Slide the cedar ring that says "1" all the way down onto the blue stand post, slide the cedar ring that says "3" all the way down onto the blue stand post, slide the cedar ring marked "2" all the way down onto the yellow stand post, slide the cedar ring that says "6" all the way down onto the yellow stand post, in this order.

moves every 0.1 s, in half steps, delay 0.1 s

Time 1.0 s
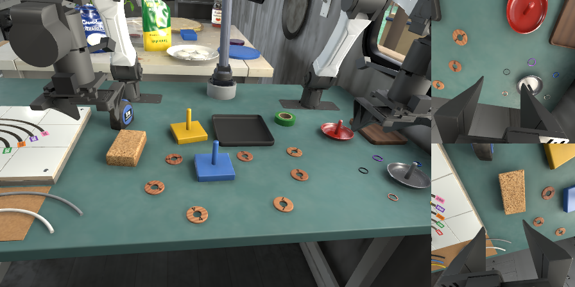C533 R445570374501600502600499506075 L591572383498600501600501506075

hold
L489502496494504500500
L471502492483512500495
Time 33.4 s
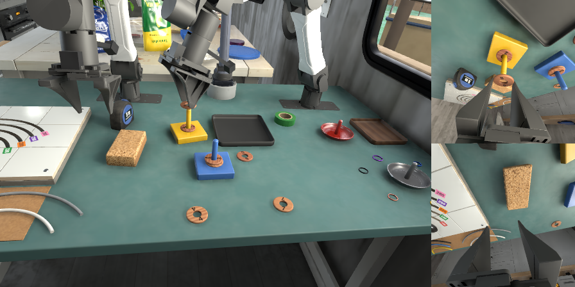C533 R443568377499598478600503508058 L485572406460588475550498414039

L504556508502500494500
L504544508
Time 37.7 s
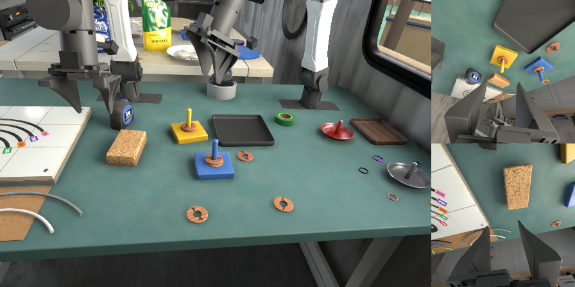C533 R443568377499598478600503508058 L500558415461588474551497414058

hold
hold
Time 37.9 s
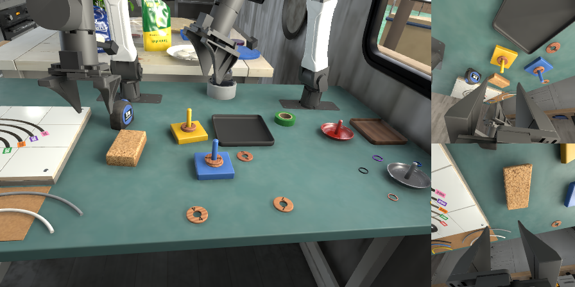C533 R443568377499598478600503508058 L500558415461588474551497414058

hold
hold
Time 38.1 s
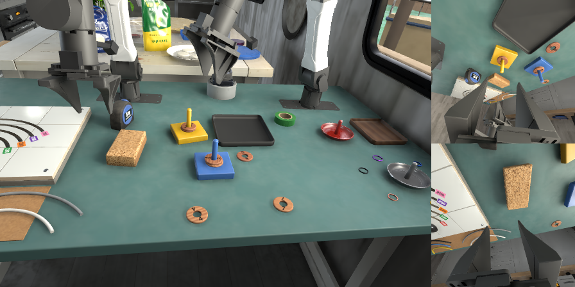C533 R443568377499598478600503508058 L500558415461588474551497414058

hold
hold
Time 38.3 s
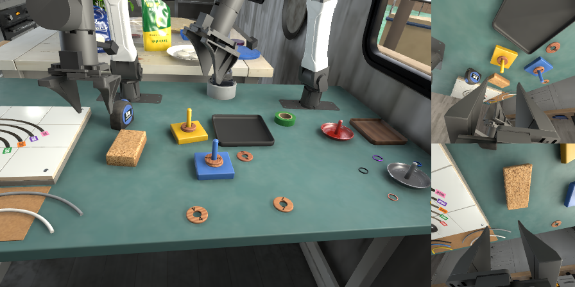C533 R443568377499598478600503508058 L500558415461588474551497414058

hold
hold
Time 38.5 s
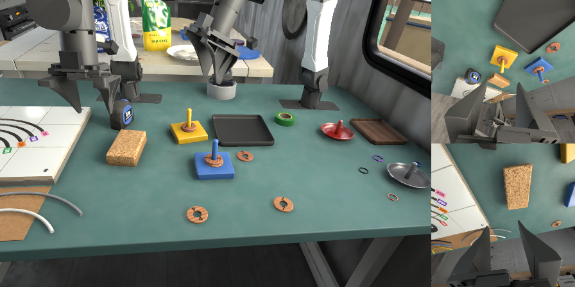C533 R443568377499598478600503508058 L500558415461588474551497414058

done
